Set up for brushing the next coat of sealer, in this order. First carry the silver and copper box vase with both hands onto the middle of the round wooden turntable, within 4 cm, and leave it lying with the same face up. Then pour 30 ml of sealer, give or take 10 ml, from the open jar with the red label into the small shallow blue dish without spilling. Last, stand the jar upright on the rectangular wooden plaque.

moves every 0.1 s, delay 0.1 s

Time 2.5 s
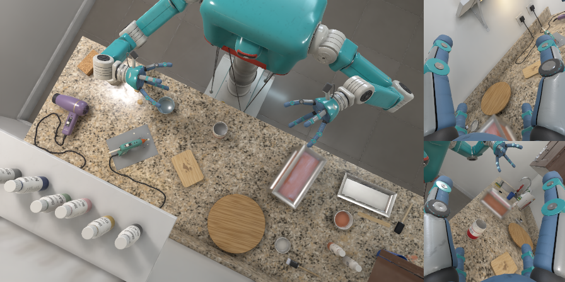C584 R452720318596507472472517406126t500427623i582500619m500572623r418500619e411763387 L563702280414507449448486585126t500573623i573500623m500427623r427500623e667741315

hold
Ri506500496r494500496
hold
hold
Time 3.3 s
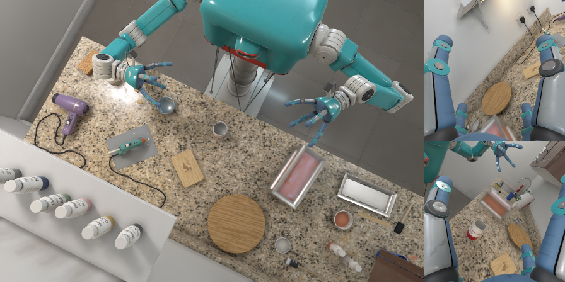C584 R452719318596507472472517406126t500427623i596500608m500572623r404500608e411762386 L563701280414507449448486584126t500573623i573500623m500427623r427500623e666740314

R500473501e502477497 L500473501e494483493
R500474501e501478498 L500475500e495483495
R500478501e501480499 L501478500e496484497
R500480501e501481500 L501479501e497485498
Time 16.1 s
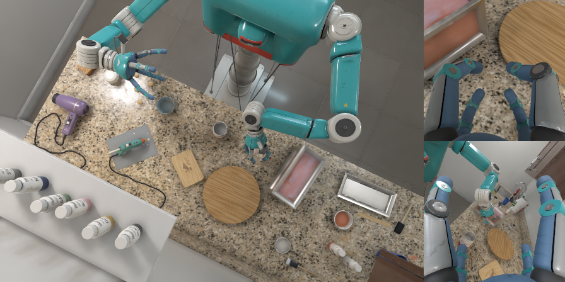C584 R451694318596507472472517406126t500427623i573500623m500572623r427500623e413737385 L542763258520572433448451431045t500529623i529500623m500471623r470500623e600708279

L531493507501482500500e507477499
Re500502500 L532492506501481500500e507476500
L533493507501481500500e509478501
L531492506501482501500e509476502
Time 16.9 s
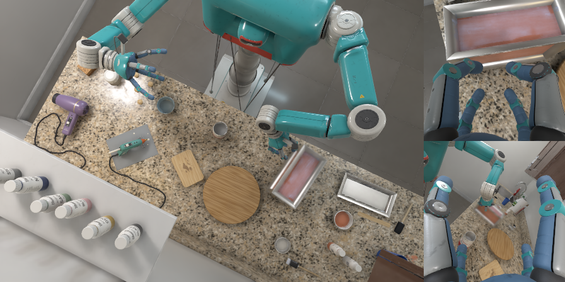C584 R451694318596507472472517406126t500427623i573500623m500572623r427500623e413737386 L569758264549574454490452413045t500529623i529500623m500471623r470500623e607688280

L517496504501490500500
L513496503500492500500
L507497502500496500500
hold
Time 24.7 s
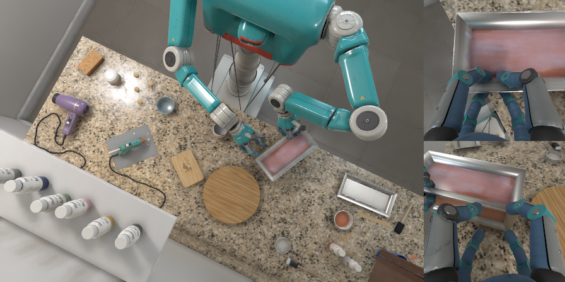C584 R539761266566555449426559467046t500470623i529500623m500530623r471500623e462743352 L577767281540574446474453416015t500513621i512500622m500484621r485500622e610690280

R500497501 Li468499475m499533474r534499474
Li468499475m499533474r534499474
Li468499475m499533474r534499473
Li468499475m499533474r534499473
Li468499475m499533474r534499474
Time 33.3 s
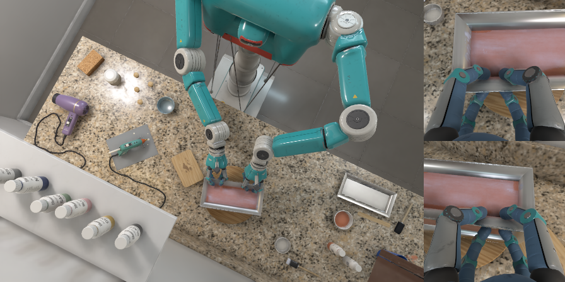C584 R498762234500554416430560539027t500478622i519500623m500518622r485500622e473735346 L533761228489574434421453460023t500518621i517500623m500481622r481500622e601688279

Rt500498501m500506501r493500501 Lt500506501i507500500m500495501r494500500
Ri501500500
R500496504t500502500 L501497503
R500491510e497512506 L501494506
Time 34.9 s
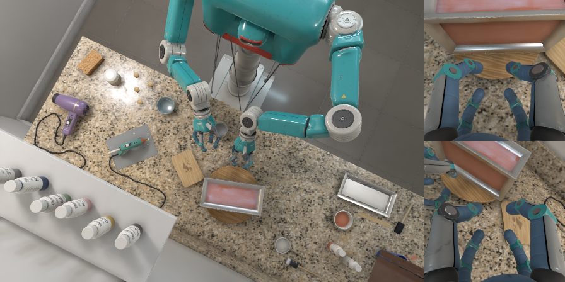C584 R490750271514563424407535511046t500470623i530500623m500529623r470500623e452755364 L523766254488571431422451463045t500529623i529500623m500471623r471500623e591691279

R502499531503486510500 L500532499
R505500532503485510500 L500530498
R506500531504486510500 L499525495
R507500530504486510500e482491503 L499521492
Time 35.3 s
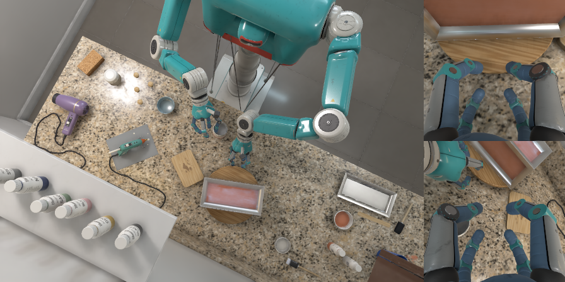C584 R490750283519568430403522495046t500470623i530500623m500529623r470500623e444755369 L522779253489571430421451463045t500529623i529500623m500471623r471500623e587701279

R508500529503486510500e481489502 L499516488
R507501528503487510500 L498508486
R508504525503488508500 L497502485
R507509519503490507500 L498501486
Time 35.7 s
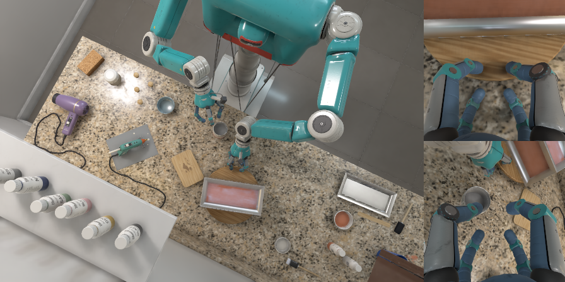C584 R493751297522575438404506473046t500470623i530500623m500529623r470500623e437752370 L521787248488571430422450463044t500529623i529500623m500472623r472500623e586706280

R506514510502493505500 L499501488
R504516503 L500501491r498500501
R502513499500499501500 L500501495
Lm500497501r497500501
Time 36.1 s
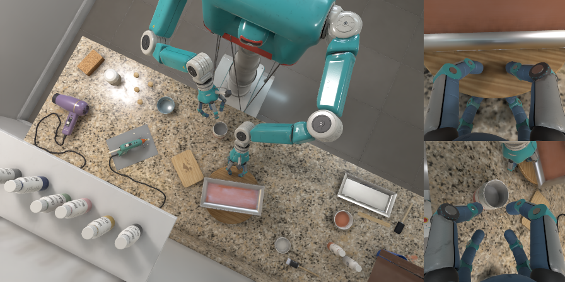C584 R496756302523579443407500463046t500470623i530500623m500529623r470500623e436753372 L520787244488571430422450463043t500529623i529500623m500472623r472500623e585707280

L501501499
R500499500 Lr496500501
Lt500495500i495500500m500504501r503500501
hold
Lt500495500m500505500r504500500
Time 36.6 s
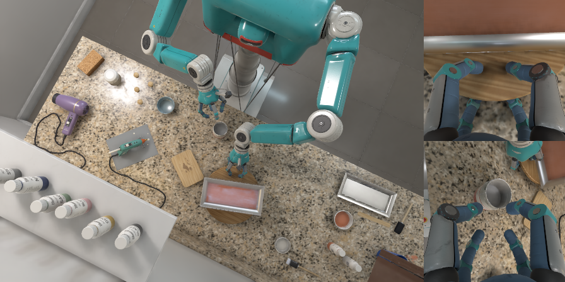C584 R496759302523579443407500463046t500470623i530500623m500529623r470500623e437754373 L520787243488571430421450463042t500528623i528500623m500473623r473500623e585707280

Lt500495500i501500500m500501500r506500500
Lt500495500r501500500
Lt500494499
Lt500493499m500501499
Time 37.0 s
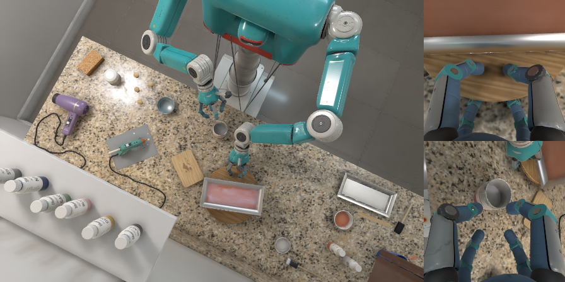C584 R496759302523579443407500463046t500470623i530500623m500529623r470500623e437754373 L520787243488570430422450463037t500525624i527500623m500474624r476500624e585707280

Lt500493497i493500498m500509497r509500497
Lt500492497i491500497m500511496r512500496
Lt500491496i491500497m500512496
Lt500490496i491500497m500512496r512500495
Lt500489496i490500497m500512496r513500495
Lt500489496i489500496m500512495r514500494
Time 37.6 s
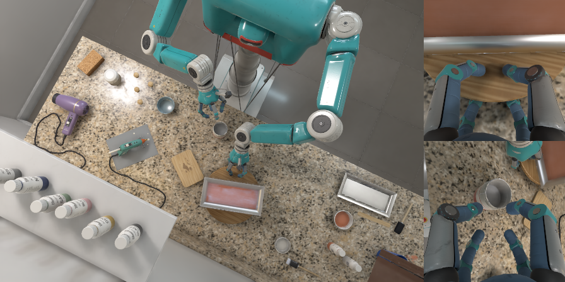C584 R496759302523579443407500463046t500470623i530500623m500529623r470500623e437754373 L520787243488570429422449464032t500524623i525500622m500478623r477500623e585707280

Lt500488495i487500495m500513494r515500493
Lt500487495i486500495m500514494r516500493
Lt500486494i485500494m500515492r517500492
Lt500485494i484500494m500516492r518500492
Lt500484493i483500493m500517491r520500491
R501499499 Li482500493m500518491r521500490
Lt500483492i481500492m500520489r522500489
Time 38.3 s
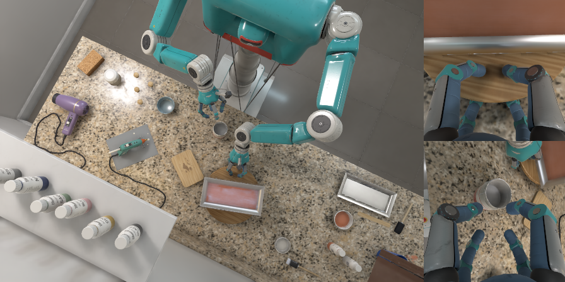C584 R496759302523579443407500463046t500470623i530500623m500529623r470500623e437754373 L520787242487569429422449464030t500523623i524500621m500479623r479500623e585707280

R500499500 Lt500482492i479500491m500521489
L501501501503499499500t500481491i478500490m500522487r523500487
Lt500480491i477500490m500523487r524500487
L501501497t500480490i476500489m500524486r525500486
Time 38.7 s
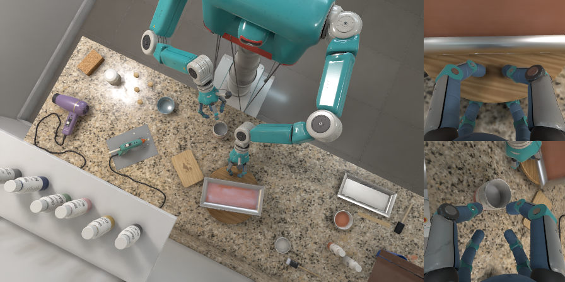C584 R496759302523579443407500463046t500470623i530500623m500529623r470500623e437754373 L520787242488568428422448464030t500523623i524500621m500479622r479500622e585707280

L502501493504498499500t500479490i475500488m500525485r526500485
L501501487504497499500t500478489i474500487m500527484r527500484
L500501484504497499500i473500486m500527483r528500483
L500501480504496499500t500477488i472500485m500528482r529500482e493498502
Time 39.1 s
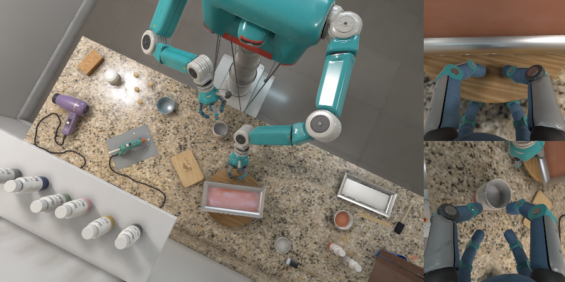C584 R496759302523579443407500463046t500470623i530500623m500529623r470500623e437754373 L520787239489568428423448462030t500523623i524500621m500480622r479500622e585708280

L501501476504495499500t500476487i471500484m500529481r530500481e492500502
L501501473504495499500i470500484m500530480r531500480
L501501472504496499500t500475486i470500483m500531479r532500479
L502501473504497499500t500474486i469500482m500532478r533500478
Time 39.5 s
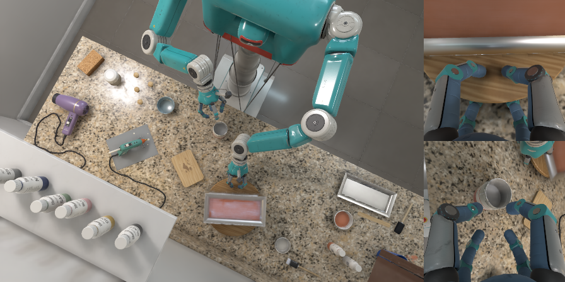C584 R496759302523579443407500463046t500470623i530500623m500529623r470500623e437754373 L520787228494568427426448457029t500522622i524500621m500480622r480500622e581709281

L501501475504497499500t500474485i468500481m500533477r534500477
L501501479t500473484i468500481m500533476r534500476
L502501481505498499500
L502501484
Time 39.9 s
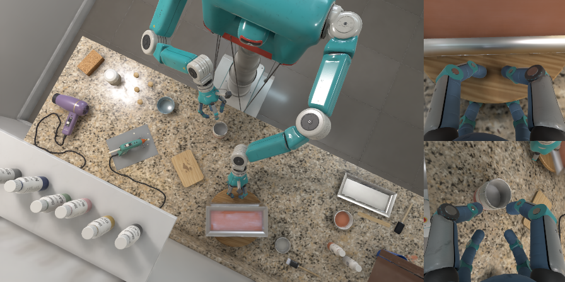C584 R496759302523579443407500463046t500470623i530500623m500529623r470500623e437754373 L521787218498568426428448454028t500522622i523500620m500480622r480500622e578712282

L502501487
L501501491504500499500
L501501493t500479489i475500487m500527483r528500483
L502501496505499499500t500493497i491500497m500510496r511500496
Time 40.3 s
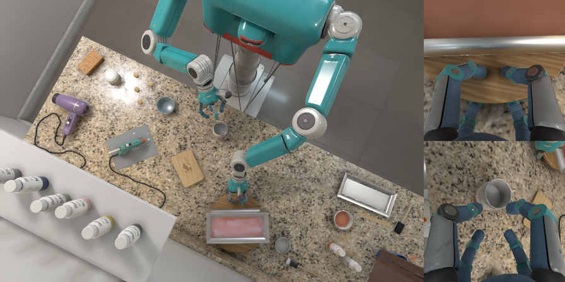C584 R496759302523579443407500463046t500470623i530500623m500529623r470500623e437754373 L521787213499567426429448453028t500521622i523500620m500480622r480500622e576714283

Lt500501500i501500500m500499500r499500500
Lt500503500i502500500m500499500r498500500
Lt500504501i504500501m500498500r498500500
Lt500505501i505500501m500497500r497500500
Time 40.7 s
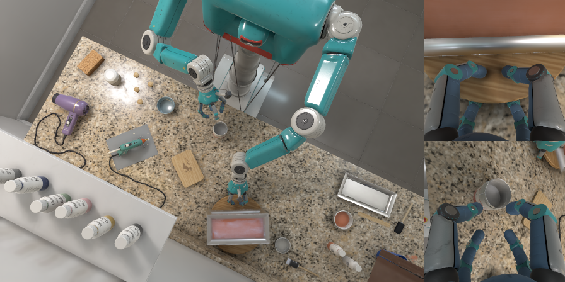C584 R496759302523579443407500463046t500470623i530500623m500529623r470500623e437754373 L521787212500569427429449452031t500522621i523500620m500478623r477500623e575715284

Lt500507501i509500502m500492499r493500499
Lt500507501i511500503m500491500r492500500
Li507500502m500491500r491500500
Lt500501500i501500501m500491501r491500501
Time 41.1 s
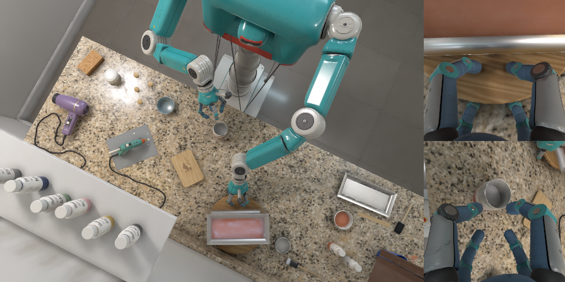C584 R496759301523579443407500463046t500470623i530500623m500529623r470500623e437754373 L522788212500570429429450451044t500531623i533500622m500473622r474500622e575715284

L500500503t500498500i496500500m500496501r495500501
L500500509m500499501r498500501
L500499516m500501501r501500501
L501492522t500491497i487500496m500512497r512500497
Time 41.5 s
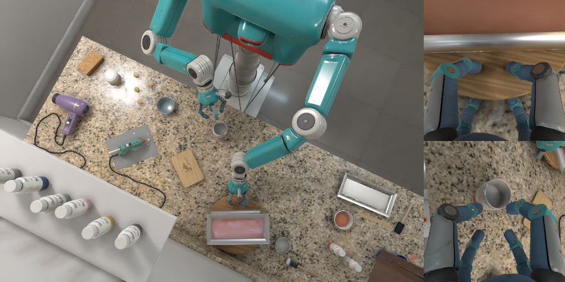C584 R496759301523579443407500463046t500470623i530500623m500529623r470500623e437754373 L521787214500571429429450451044t500529623i531500623m500472622r472500622e576714284

L501483525t500501500i499500500m500498501r498500501
L503468523500501500500t500502501
L506458520500502500500i505500502
Re501500500 L514456521501504500500e528460494
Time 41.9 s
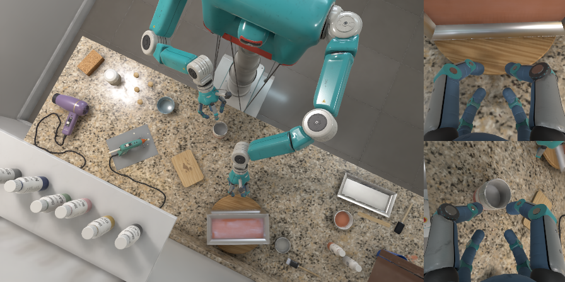C584 R496759301523579443407500463046t500470623i530500623m500529623r470500623e437754373 L522779223499571429428450451043t500529623i528500622m500472623r473500622e581706281

L522460524502506500500e536460496
L527464526503508500500
L529468528503510499500
L528470527503510499500
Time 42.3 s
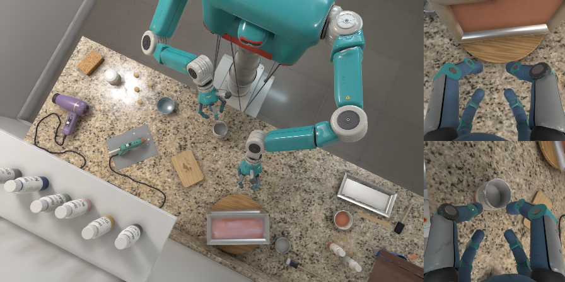C584 R496759301523579443407500463046t500470623i530500623m500529623r470500623e437754373 L530764232493572431424451456045t500529623i529500623m500470623r471500623e596690279

L526473525503509499500
L523477522503508499500
L520480519503507500500e529481510
L516484516502506500500e523485509
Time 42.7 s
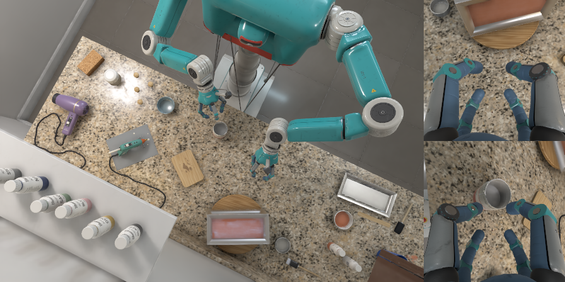C584 R496759301523579443407500463046t500470623i530500623m500529623r470500623e437754372 L542752243484575436418454466045t500529623i529500623m500470623r471500623e613680282

L512487512501505500500
L506493507
hold
L500499501
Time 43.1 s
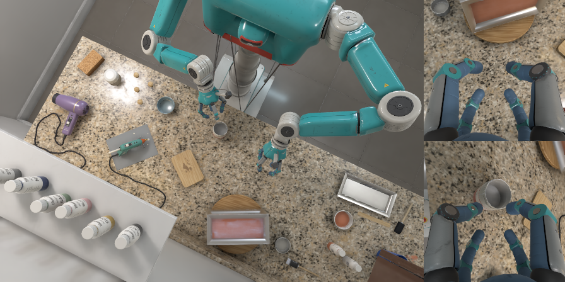C584 R496759302523579443407500463046t500470623i530500623m500529623r470500623e437754373 L546748247480576438416454470045t500529623i529500623m500470623r471500623e621675285

hold
hold
Rt500494502i510500503m500506502r491500502
Rt500480504i531500503m500520504r469500502
Rt500467502i553500493m500534502r453500496
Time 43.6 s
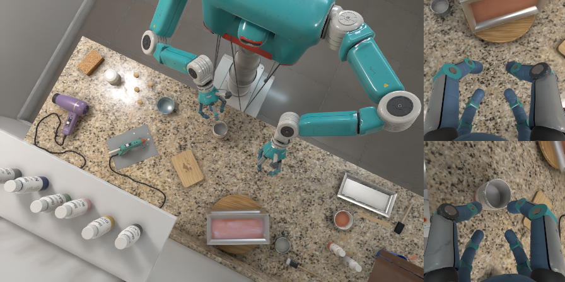C584 R496759302523579443407500463052t500467624i535500625m500533625r465500625e437754373 L546748248480576438416454470045t500529623i529500623m500470623r471500623e621675285

Rt500468499i554500484m500536498r451500488
Rt500475496m500525496r466500487
Ri516500490r482500490
Ri508500494r489500492
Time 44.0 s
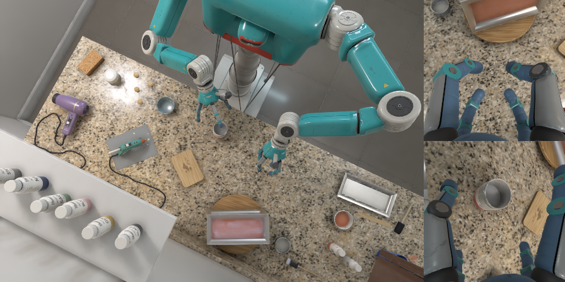C584 R496759301523579443407500463126t500430624i591500613m500570625r414500616e437754373 L546748248481576438416454470045t500529623i529500623m500470623r471500623e621675285

Rt500499499r492500494
R501500500t500505500m500497500r494500495
R503505496t500513500m500489500
R505512491t500512500
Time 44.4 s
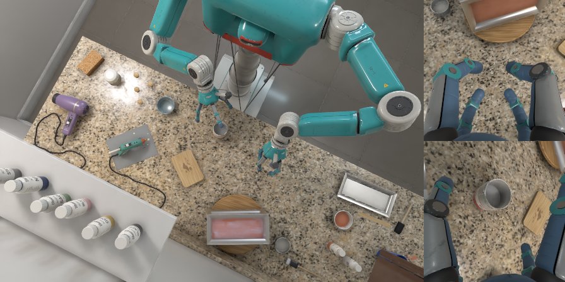C584 R496759301523579443407500463126t500430623i596500608m500570624r405500609e437754373 L546748248481576438416454470045t500529623i529500623m500470623r471500623e621675285

R507518486t500510499m500491499
R509522483t500507499m500491499
R508523482t500505500m500490500
R508522484t500505500m500489500e508502497
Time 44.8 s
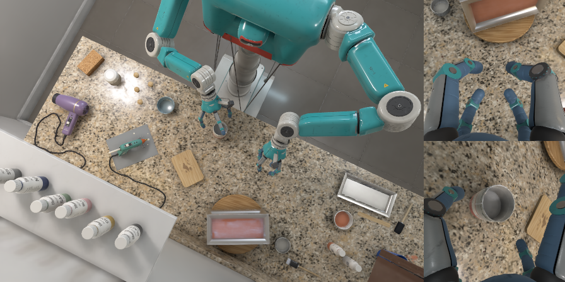C584 R499768295523579443407500463099t500444623i596500608m500556623r404500608e440756372 L546748248481576438416454470045t500529623i529500623m500470623r471500623e621675285

R506519487t500506500m500496500
R505514489t500507500m500496500
R504511492t500499501m500495500
R503507494t500508500i498500502m500480497r502500502
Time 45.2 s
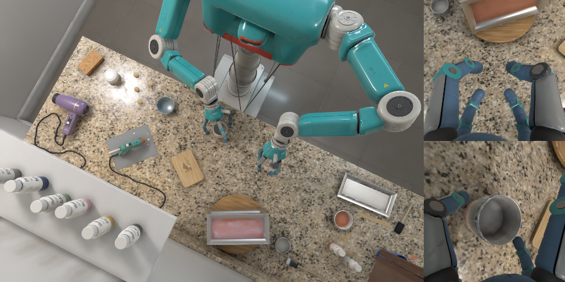C584 R501776289523579443407500463086t500450623i596500608m500550623r404500608e444757371 L546748248481576438416454470045t500529623i529500623m500470623r471500623e621675285

R502504497t500502500i499500500m500499500r500500501
R501500500t500503499
Ri501500499
Rt500503500m500495500
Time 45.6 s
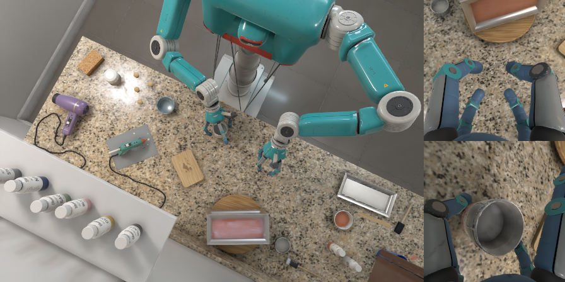C584 R502778287523579443407500463078t500453623i593500611m500544623r404500609e445757370 L546748248481576438416454470045t500529623i529500623m500470623r471500623e621675285

Rt500505500m500495499r499500499
Rt500505500
Rt500505500m500495500
Rt500505500m500495500
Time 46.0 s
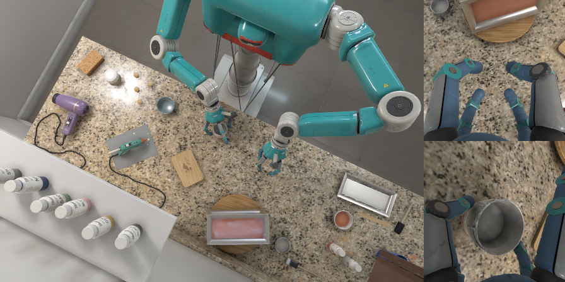C584 R502778287523579443407500463069t500458623i595500610m500540623r405500610e445757370 L546748248481576438416454470045t500529623i529500623m500470623r471500623e621675285

Rt500505500
Rt500505500m500495500
Rt500505500m500495500
Rt500505500
Rt500504499i501500499m500494499
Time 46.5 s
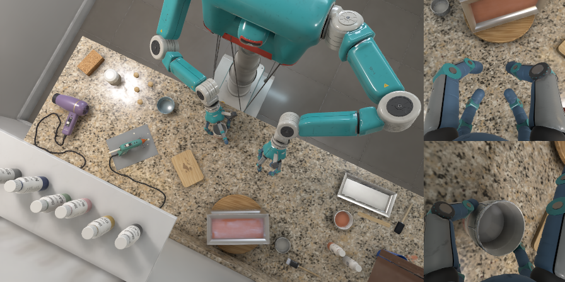C584 R502778288523579443407500463058t500464623i595500610m500535623r405500610e445757370 L546748248480576438416454470045t500529623i529500623m500470623r471500623e621675285

Rt500515495i499500501m500478492r501500500
Rt500525490i497500503m500464483r503500503
Rt500528487i494500504m500461479r505500504
Rt500529487i493500505m500461479r505500504
Ri495500504r505500504
